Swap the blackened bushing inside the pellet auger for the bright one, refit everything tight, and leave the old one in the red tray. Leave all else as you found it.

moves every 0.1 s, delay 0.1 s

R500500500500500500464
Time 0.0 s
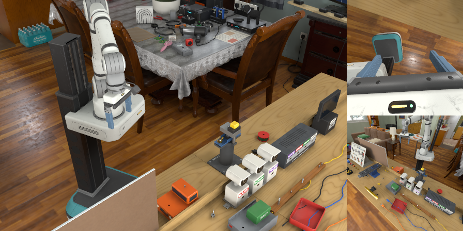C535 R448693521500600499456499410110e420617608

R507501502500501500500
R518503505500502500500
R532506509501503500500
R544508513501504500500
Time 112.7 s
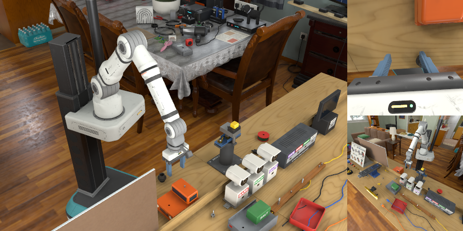C535 R500767527500600500426500433064e458641575

R495491500500500500476
R488481499
R478470499
R470469499
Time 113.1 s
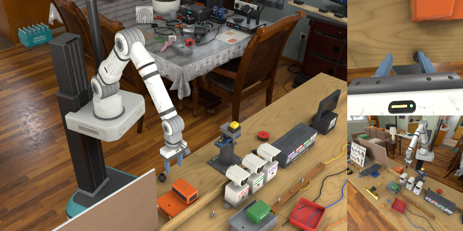C535 R495760527500600500426500433049e453636578

R469491498
R473519499
R484538499
R493541499
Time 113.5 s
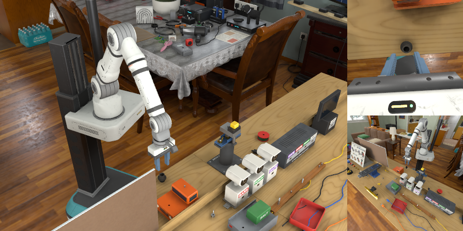C535 R485764526500600500426500433040e449636576

R498532500
R499520500
R500509500
hold
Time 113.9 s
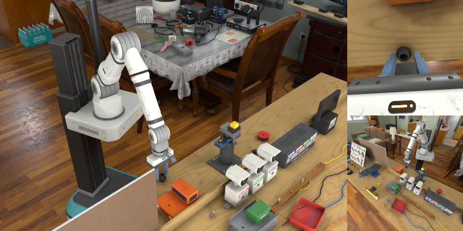C535 R484774526500600500426500433040e452640571

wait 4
R500500500
hold
hold
R500500500500500500460
hold
hold
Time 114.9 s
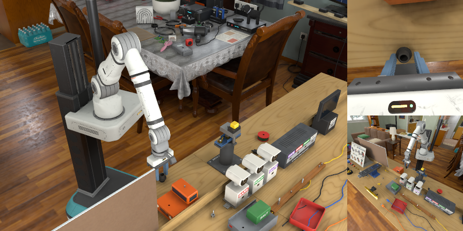C535 R484774526500600500426500433034e453641571

hold
R500500500
hold
R501494501500499500500
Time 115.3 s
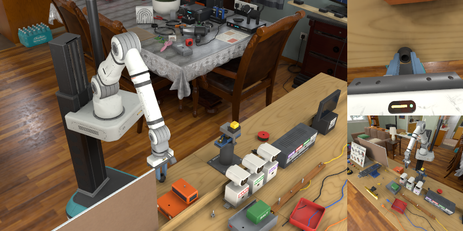C535 R484774526500600500426500433024e453641571

R503484502
R510472504500497500500
R519462508500495500500
R526457511500493500500
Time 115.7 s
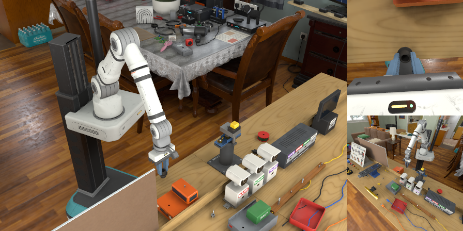C535 R489763528500600500429500429024e451636577

R529457514500493500500
R531458514500493500500
R532459514500493500500
R533459514500493500500
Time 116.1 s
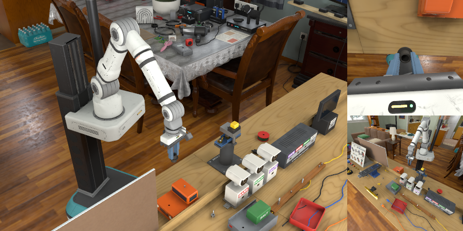C535 R501746534500600500437499422024e451630587

R533460514501493500500
R533460515501493500500
R533460515500493499500
R533461515500493499500
